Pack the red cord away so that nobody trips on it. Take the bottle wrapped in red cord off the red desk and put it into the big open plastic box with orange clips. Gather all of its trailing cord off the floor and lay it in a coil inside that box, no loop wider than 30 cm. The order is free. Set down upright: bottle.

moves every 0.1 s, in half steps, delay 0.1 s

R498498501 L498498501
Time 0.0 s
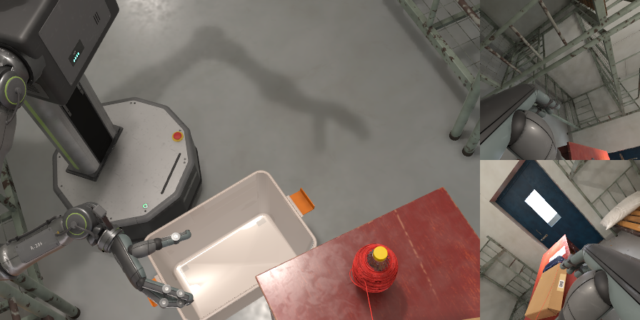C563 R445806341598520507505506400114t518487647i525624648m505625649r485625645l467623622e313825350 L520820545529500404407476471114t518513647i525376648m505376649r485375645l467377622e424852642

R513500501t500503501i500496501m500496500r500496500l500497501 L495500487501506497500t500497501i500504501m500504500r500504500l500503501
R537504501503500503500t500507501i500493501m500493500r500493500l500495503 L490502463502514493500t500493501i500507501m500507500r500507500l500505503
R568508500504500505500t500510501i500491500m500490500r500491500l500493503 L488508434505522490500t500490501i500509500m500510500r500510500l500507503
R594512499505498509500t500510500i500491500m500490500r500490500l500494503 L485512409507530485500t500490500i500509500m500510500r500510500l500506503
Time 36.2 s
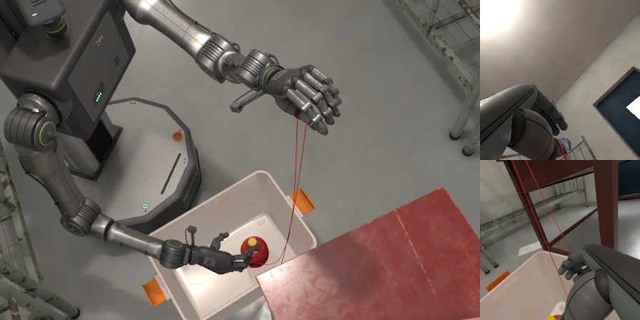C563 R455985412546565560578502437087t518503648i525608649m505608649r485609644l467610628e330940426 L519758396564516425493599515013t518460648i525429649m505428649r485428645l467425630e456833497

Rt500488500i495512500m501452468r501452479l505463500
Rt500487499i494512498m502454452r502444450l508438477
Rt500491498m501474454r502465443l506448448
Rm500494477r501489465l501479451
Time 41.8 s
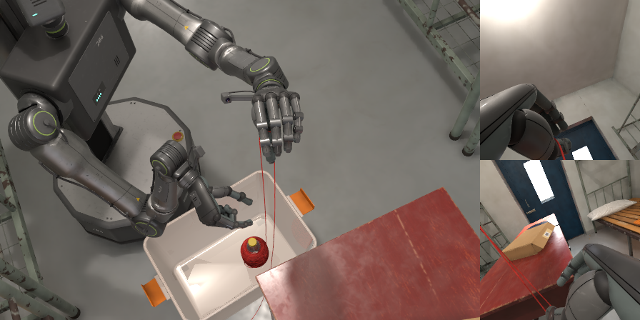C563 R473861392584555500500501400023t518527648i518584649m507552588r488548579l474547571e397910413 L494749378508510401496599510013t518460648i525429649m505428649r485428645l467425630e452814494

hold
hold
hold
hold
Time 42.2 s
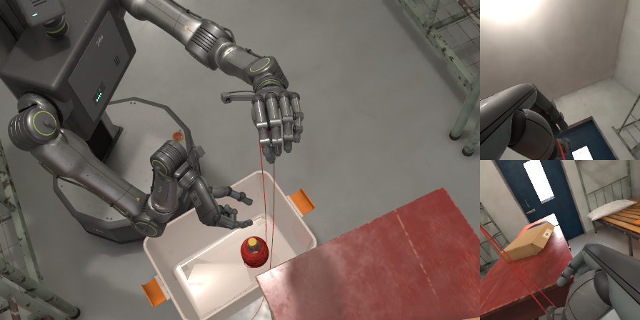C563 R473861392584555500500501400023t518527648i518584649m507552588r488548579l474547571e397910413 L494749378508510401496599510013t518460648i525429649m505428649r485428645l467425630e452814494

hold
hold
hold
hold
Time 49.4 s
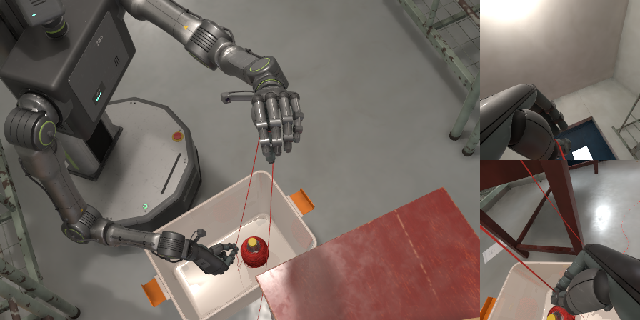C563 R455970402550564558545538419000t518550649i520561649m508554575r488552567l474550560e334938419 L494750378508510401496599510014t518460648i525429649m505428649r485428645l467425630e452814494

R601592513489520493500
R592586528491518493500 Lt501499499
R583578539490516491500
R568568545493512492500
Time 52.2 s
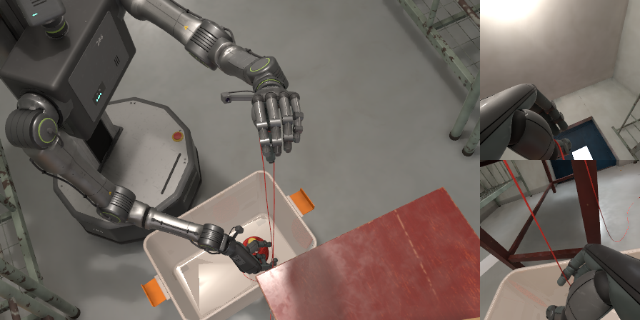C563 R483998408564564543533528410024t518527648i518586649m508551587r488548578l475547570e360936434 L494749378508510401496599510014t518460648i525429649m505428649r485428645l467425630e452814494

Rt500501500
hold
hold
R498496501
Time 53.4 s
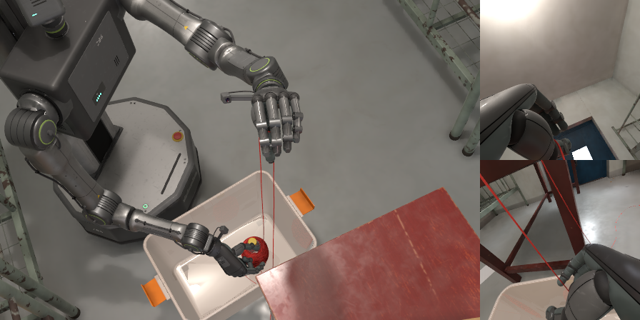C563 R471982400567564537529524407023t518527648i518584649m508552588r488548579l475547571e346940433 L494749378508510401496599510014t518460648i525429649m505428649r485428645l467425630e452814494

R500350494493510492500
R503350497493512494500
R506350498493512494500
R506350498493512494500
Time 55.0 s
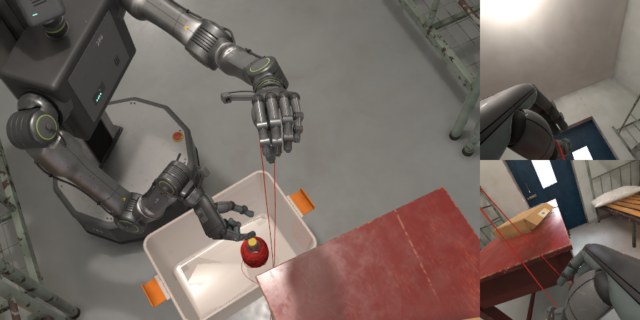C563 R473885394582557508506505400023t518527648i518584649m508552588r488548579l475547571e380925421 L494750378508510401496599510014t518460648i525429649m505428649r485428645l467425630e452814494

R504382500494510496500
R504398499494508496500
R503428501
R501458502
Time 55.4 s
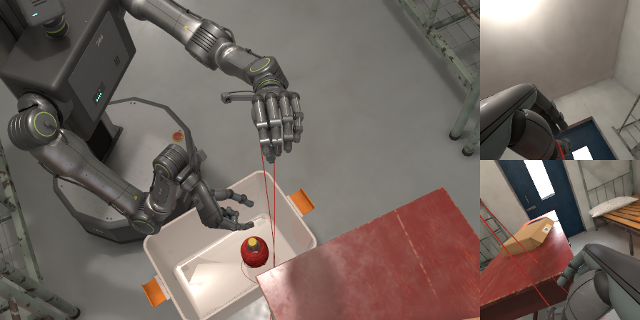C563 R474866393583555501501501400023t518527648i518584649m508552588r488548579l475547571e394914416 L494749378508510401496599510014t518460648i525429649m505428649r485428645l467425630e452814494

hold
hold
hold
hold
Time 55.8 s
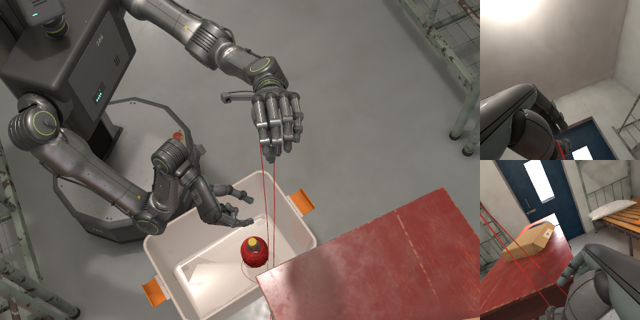C563 R474861393584555500500500400023t518527648i518584649m508552588r488548579l475547571e398910414 L494749378508510401496599510014t518460648i525429649m505428649r485428645l467425630e452814494

hold
hold
hold
hold
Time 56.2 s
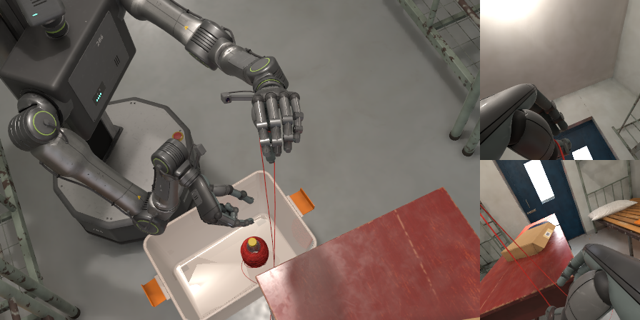C563 R474861393584555500500500400023t518527648i518584649m508552588r488548579l475547571e398910414 L494749378508510401496599510014t518460648i525429649m505428649r485428645l467425630e452814494

R497498503
hold
hold
R499498503
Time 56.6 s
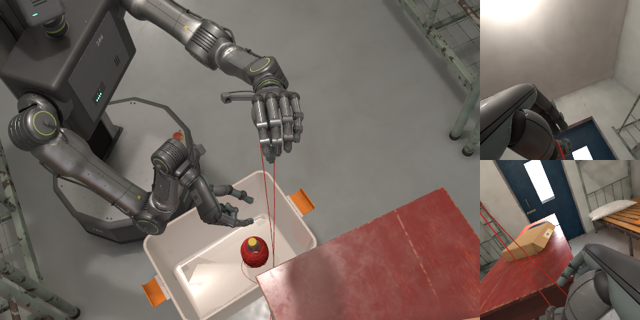C563 R474861393584555500500500400023t518527648i518584649m508552588r488548579l475547571e398911414 L494749378508510401496599510014t518460648i525429649m505428649r485428645l467425630e452814494

hold
hold
hold
hold
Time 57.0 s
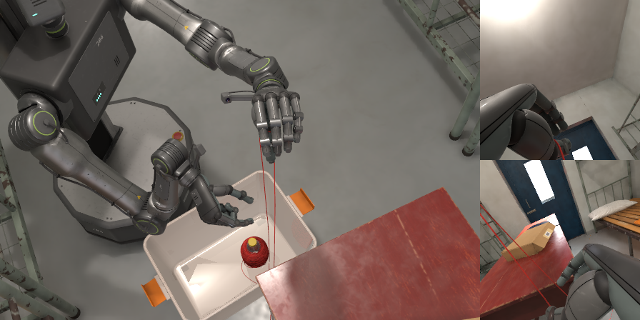C563 R474861393584555500500500400023t518527648i518584649m508552588r488548579l475547571e398911415 L494749378508510401496599510014t518460648i525429649m505428649r485428645l467425630e452814494

hold
hold
hold
hold
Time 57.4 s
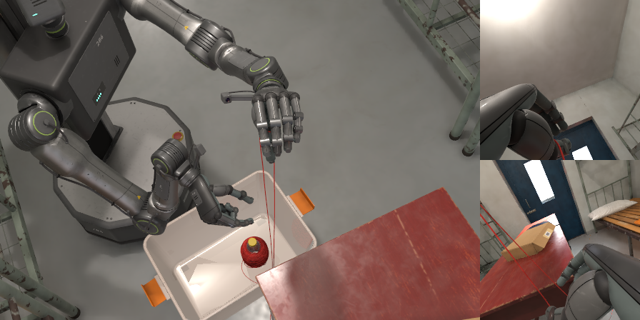C563 R474861393584555500500500400023t518527648i518584649m508552588r488548579l475547571e398911415 L494749378508510401496599510014t518460648i525429649m505428649r485428645l467425630e452814494

hold
hold
hold
hold
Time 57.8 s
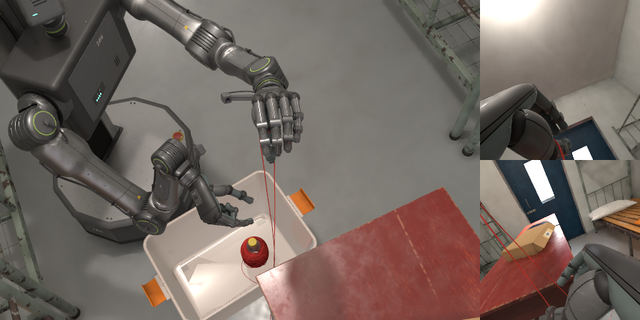C563 R474861393584555500500500400023t518527648i518584649m508552588r488548579l475547571e398911415 L494749378508510401496599510014t518460648i525429649m505428649r485428645l467425630e452814494

hold
hold
hold
hold
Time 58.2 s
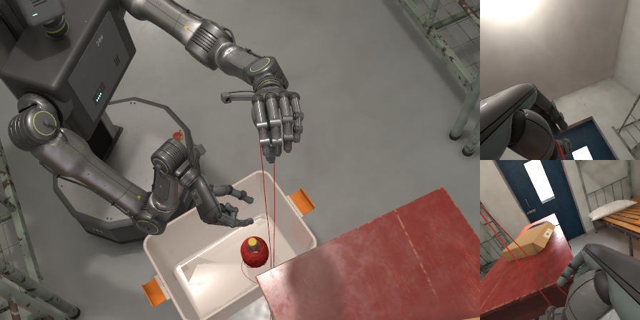C563 R474861393584555500500500400023t518527648i518584649m508552588r488548579l475547571e398911415 L494749378508510401496599510014t518460648i525429649m505428649r485428645l467425630e452814494

hold
hold
R521498499t500503500i500497500
R543498495t500505500i500495500
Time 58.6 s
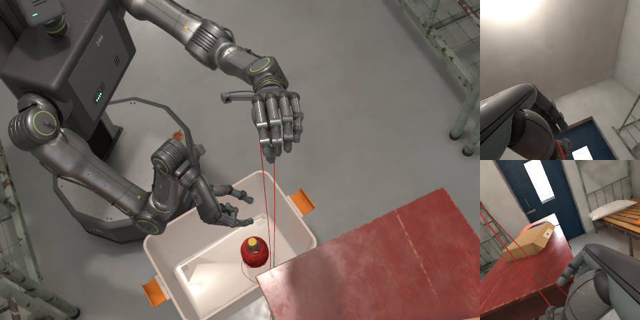C563 R474861393584555500500500400023t518527648i518584649m508552588r488548579l475547571e398911415 L494749378508510401496599510014t518460648i525429649m505428649r485428645l467425630e452814494

R560498495t500505500i500495500
R562496494t500505500i500495500
R544496498t500504500i500495500
Rt500504500i500495500
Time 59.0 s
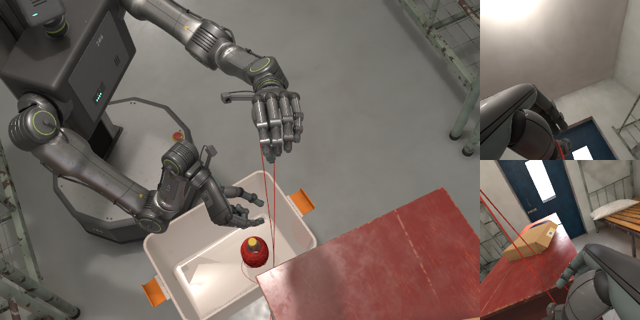C563 R482861392584555500500500400015t518533648i518579649m508552588r488548579l475547571e400909415 L494750378508510401496599510014t518460648i525429649m505428649r485428645l467425630e452814494

R507496502t500504500i500495500
Rt499504500i500495500
Rt500504500i501494500
Rt500505500i501494500
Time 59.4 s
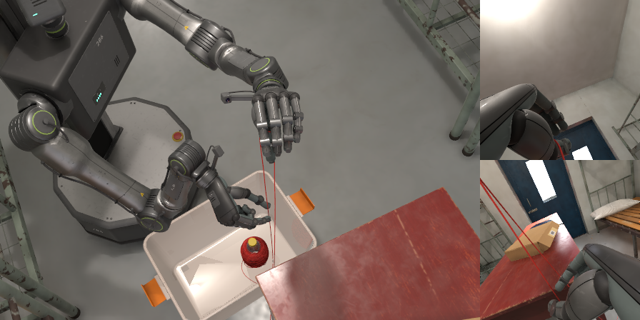C563 R485861392584555500500500400006t518538648i518573649m508552588r488548579l475547571e401908416 L494749378508510401496599510014t518460648i525429649m505428649r485428645l467425630e452814494

Rt500505500i501494500
Rt500505500i500494500
Rt500505500i500494500
Rt500505500
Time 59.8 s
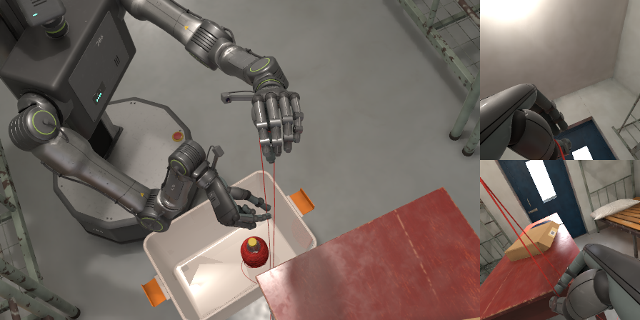C563 R485861392584555500500500400000t518544648i519565650m508552588r488548579l475547571e401908416 L494749378508510401496599510014t518460648i525429649m505428649r485428645l467425630e452814494

Rt500505500i501495499
R500498504t500506499i501494498
R501500515502496499500t500507499
R502502529504490500500t500509497i501492497m500500499r500500499
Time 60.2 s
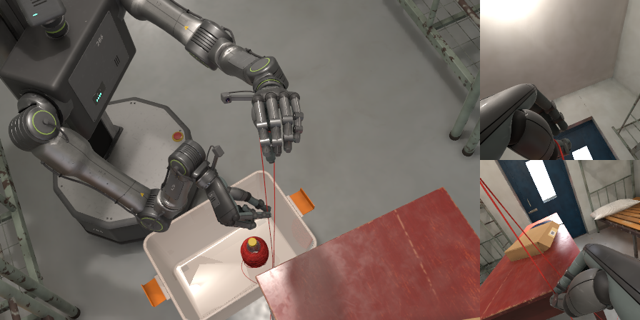C563 R485861392584555500500500400000t518548649i520562650m508552588r488548579l475547571e401908416 L494749378508510401496599510014t518460648i525429649m505428649r485428645l467425630e452814494

R504504550509482501500t502520492i504480492m500500497r500500497l500500497
R506506568511476500500t503531485i506469485m500500496r500500496l501500497 Lt500499500
R509510580513470501500t504533484i507467483m500500496r500500496l501501497
R509510582513468501500t504533484m500500496r500500497l501501497
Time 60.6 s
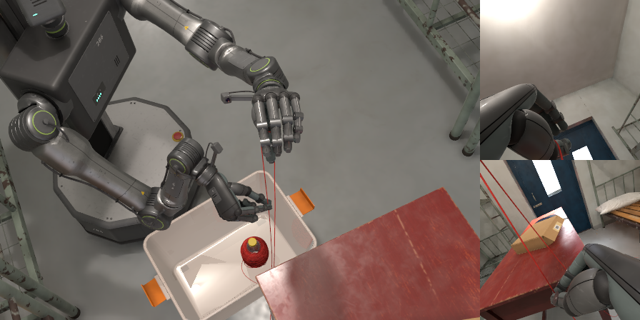C563 R486862398583555509508504400000t518550648i520561649m508552586r488548576l475547569e402908418 L494749378508510401496599510014t518460648i525429649m505428649r485428645l467425630e452814494

R505506560m500500496r500500497l501501497
R502502533505486502500i507467483m500500496r500500497l500500497
R500500513503494501500m500500496r500501497l500500497
R500498504m500500496r500501497
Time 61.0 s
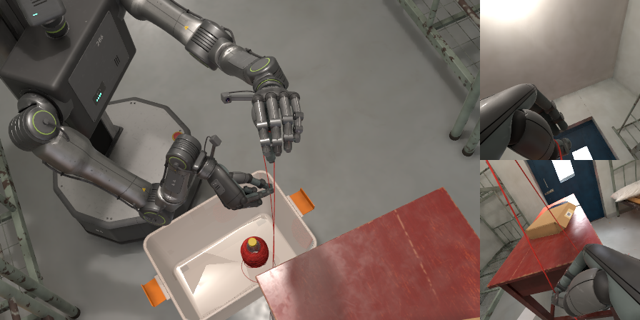C563 R487864409581554523521510403000t518550648i520561649m508552580r489548572l475548565e402909421 L494749379508510401496599510013t518460648i525429649m505428649r485428645l467425630e452814494

Rm500500497r500501497l500501498
Rm500501497r499501497l500501498 Lt500500501
hold
R500498504m500501499r499502499l500501499
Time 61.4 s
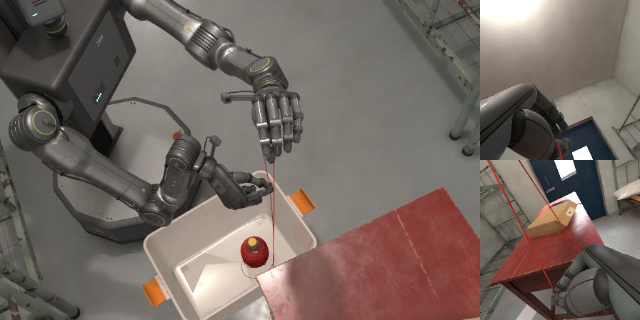C563 R487864410580554524522511403000t518550648i520561649m508552576r488549568l474548562e402909420 L494750378508510401496599510013t518460648i525429649m505428649r485428645l467425630e452814494

R499506520502494499500r500502499
R500520540506488500500
R501538566511480502500 Lt501499499
R502556585516472503500
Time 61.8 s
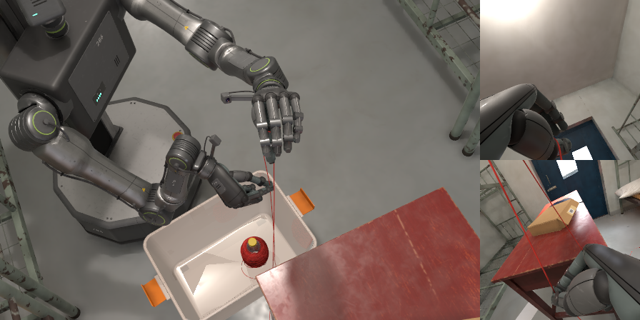C563 R487865412580554527525512404000t518550648i520561649m508553575r488551567l474549561e401910422 L494749378508510401496599510014t518460649i525429649m505428649r485428645l467425630e452814494

R500572596517468504500
R494584603520464507500
R481592603519464510500
R466596598517466511500
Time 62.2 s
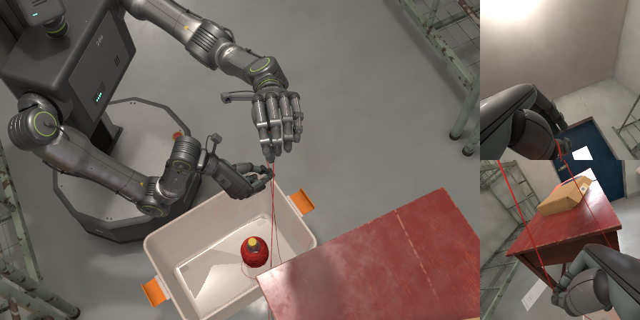C563 R487876427572553545539521411000t518550648i520561649m508553575r488551567l474549561e396917432 L494749379508510401496599510013t518459648i525429649m505428649r485428645l467425630e452814494

R448596590515468511500
R434596580515468511500 Lt499500500
R420596566514470514500
R408598552510474515500 Lt499501500
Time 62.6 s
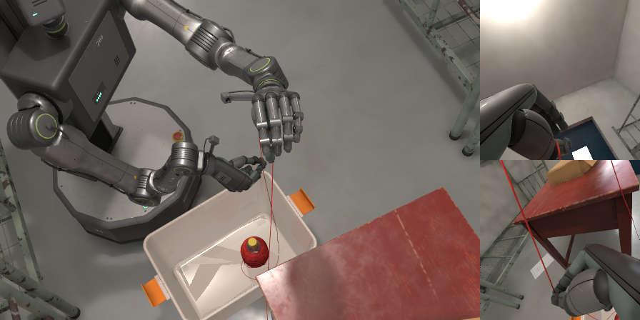C563 R480892443559552562553532422000t518550648i520561649m508553575r488551567l474549561e386926444 L494749379508510401496599510013t518459648i525429649m505428649r485428645l467425630e452814494

R401598533508476514500
R397598515506480515500
R396596496505482513500
R395598477503486514500 Lt500499500
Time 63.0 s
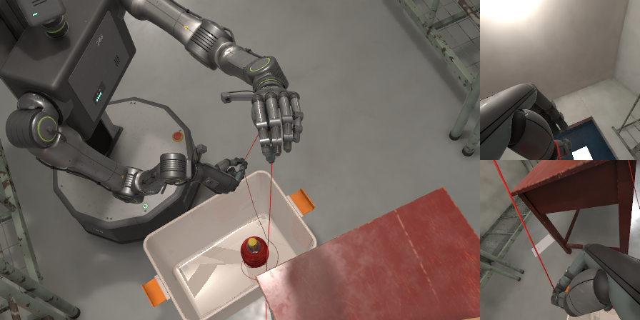C563 R464908450546553571560540431000t518550648i520561649m508553575r488551567l474549561e369934449 L494749379508510401496599510014t517461648i525429649m505428649r485428645l467425630e452814494

R401598458500488513500
R410598442498492511500
R422596429497496510500
R435596418497500510500 Lt501499500
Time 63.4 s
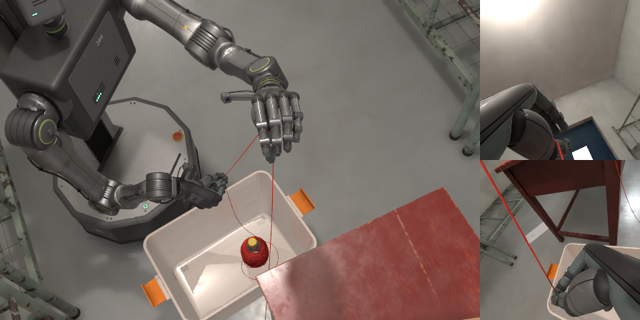C563 R447925445538555575562545436000t518550648i520561649m508553575r488551567l474549561e348940440 L494749379508510401496599510014t518460648i525429649m505428649r485428645l467425630e452814494

R452596407496504508500
R468596399493508505500
R488596395493512503500
R506596395490514502500
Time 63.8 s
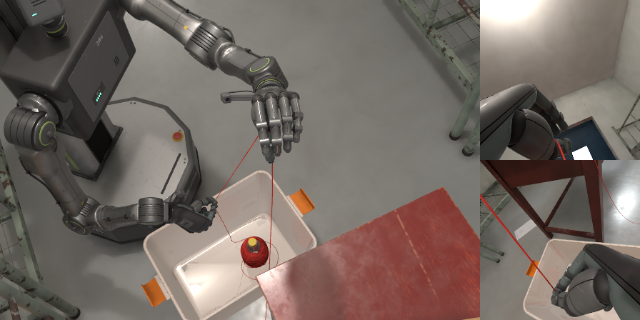C563 R439941430536558573559547434000t518550648i520561649m508553575r488551567l474549561e330940425 L494749378508510401496599510013t518459648i525429649m505428649r485428645l467425630e452814494

R527596400490516502500
R544598407489518500500 Lt499500500
R561596419489520500500
R576596431489522498500
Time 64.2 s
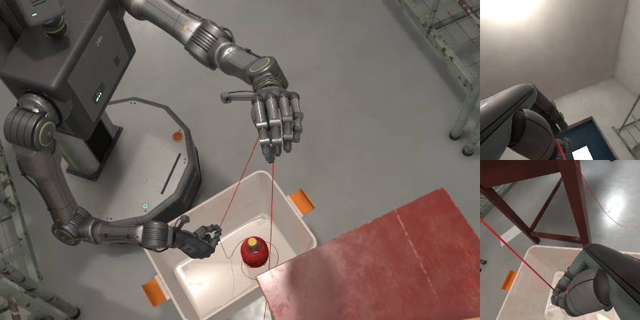C563 R442957413540561568553544428000t518550648i520561649m508553575r488551567l474549561e325937417 L494750378508510401496599510013t518459648i525429649m505428649r485428645l467425630e452814494

R589596447490522497500
R598596465490522495500
R604594487490522495500 Lt500501500
R604592504490520495500
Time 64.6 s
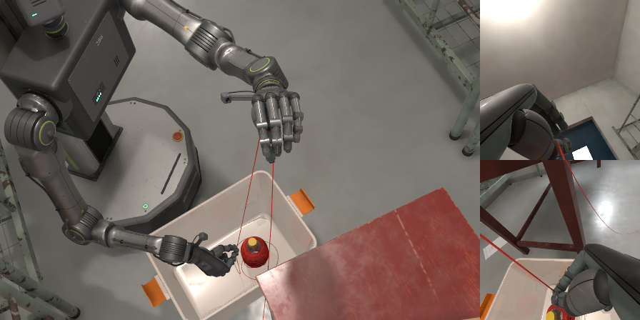C563 R455974402548563560546541421000t517550648i520561649m508553575r488551567l474549561e335937418 L494750378508510401496599510013t518459648i525429649m505428649r485428645l467425630e452814494

R598588521490520495500
R587580533492518495500
R576570542492514495500
R561558543493512494500 Lt501499500
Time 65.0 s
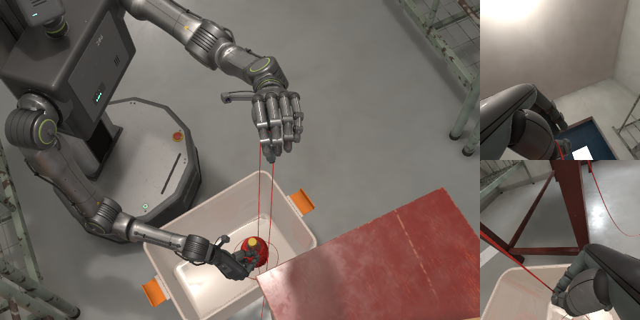C563 R471989402556564553538536415000t517550648i520561649m508553575r488551567l474549561e350937426 L494750378508510401496599510014t517461648i525429649m505428649r485428645l467425630e452814494

R543538535
R524520523
hold
R505500507497502499500
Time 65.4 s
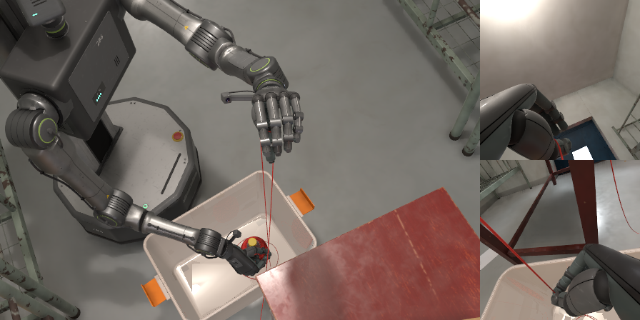C563 R479997407560564548535533412000t517550648i520561649m508553575r488551567l474549561e358937431 L494750379508510401496599510013t518460648i525429649m505428649r485428645l467425630e452814494

hold
hold
hold
hold
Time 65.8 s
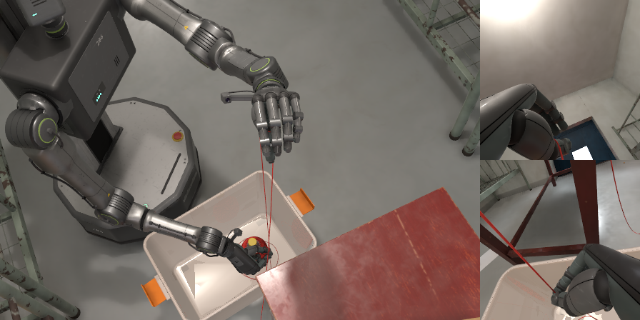C563 R480998408560564547535532412000t517550648i520561649m508553575r488551567l474549561e358937432 L494749379508510401496599510013t518460648i525429649m505428649r485428645l467425630e452814494

Rt504532485i506468484
Rt503518491i504482491m500499503r500499502l501499502 Lt499500500
Rt501493499i500506499m500499507r500499505l501498506
Rt500480500i498521500m500499512r500498506l500499506
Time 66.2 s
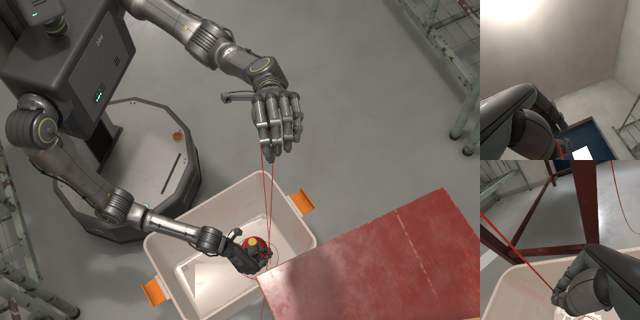C563 R480998408560564547535532412000t517550648i520561649m508553576r488550567l474549561e358937432 L494749379508510401496599510013t518460648i525429649m505428649r485428645l467425630e452814494

Rt500477501i498522501l500499504
Ri498517501m500500506r500500502l500500502
Rt500494500i499506500r500500502l500500502
Ri500501500r500500502
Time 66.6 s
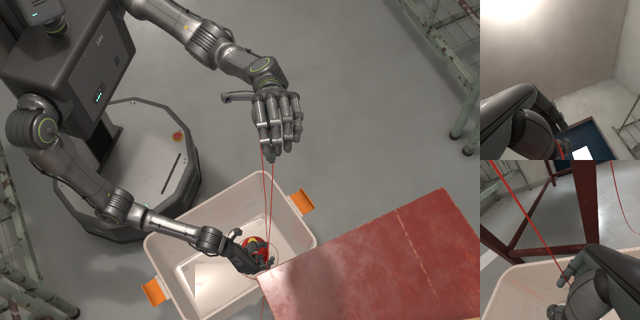C563 R480998408560564547534532412022t517528648i518583649m508552588r488549574l474547567e358937432 L494749379508510401496599510013t517460648i525429649m505428649r485428645l467425630e452814494

Rt500501500r500500502l500500502
Rr500500502
Rr500500502
Rl501499501
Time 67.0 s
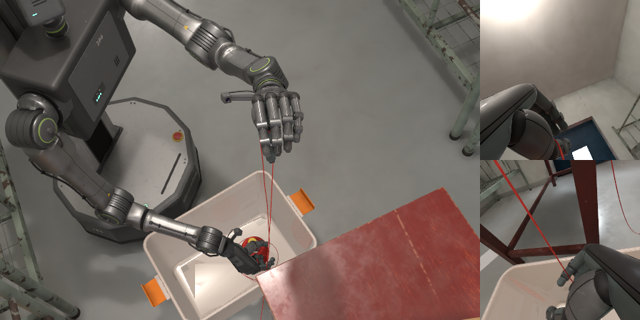C563 R480998408560564547535532412023t518527648i518584649m508552589r488549576l474547570e358937432 L494749379508510401496599510013t517460648i525429649m505428649r485428645l467425630e452814494

Rr500499502
hold
R495494498
R482482487
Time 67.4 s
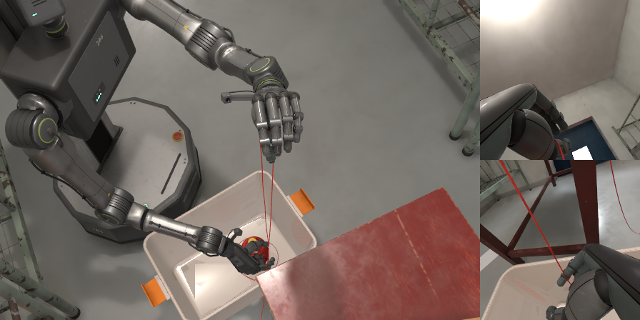C563 R480998408560564547535532412022t518528648i518584649m508552589r488548579l475547571e359937432 L494749379508510401496599510013t517460648i525429649m505428649r485428645l467425630e452814494

R465464475497504499500
R448440460497506497500
R440418454494508496500
R448394458493508494500
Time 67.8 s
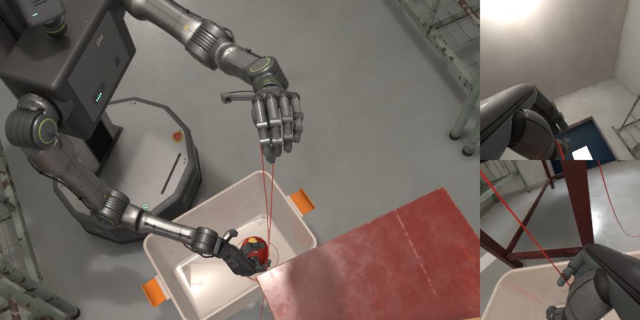C563 R476993404562564545533531411022t518528648i518584649m508552589r488548579l475547571e353938432 L494750378508510401496599510013t517460648i525429649m505428649r485428645l467425630e452814494

R463374469491510493500
R480360480491512493500
R494352489491512493500
R502350493493512492500
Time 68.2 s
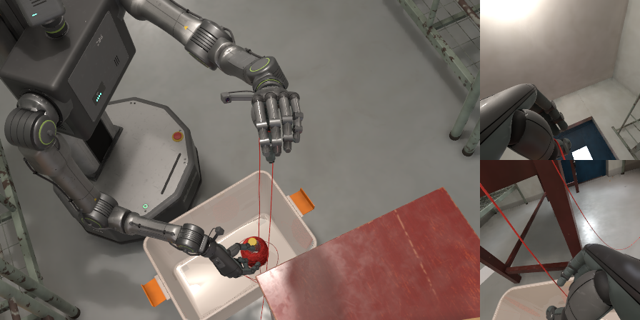C563 R469974398566564539529526408022t518528648i518584649m508552589r488548579l475547571e344939430 L494749378508510401496599510013t517460648i525429649m505428649r485428645l467425630e452814494

R505350496493512492500
R506350498491512493500
R506348498491512493500
R507348497491512493500
